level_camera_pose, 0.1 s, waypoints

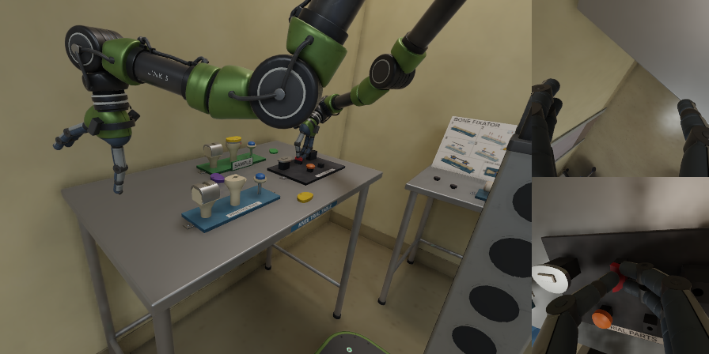R 163 342 1085, -24 94 -25, 65 34 68, 2, tips 0 -10 145, 12 8 146, -12 10 147. L -359 221 546, -54 83 15, 80 56 -22, 126, tips 0 75 145, 12 -74 147, -12 -74 147. Base. Camera 1240, 2 38 92, 100 -6 0
R541586521476594475565534568002t500500500i500500500m500500500 L410555386446583515580556478126t500500500i500500500m500500500 B500500500

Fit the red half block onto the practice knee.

R538578519477594475565534568000t500508496i500495498m500493497 B500501500
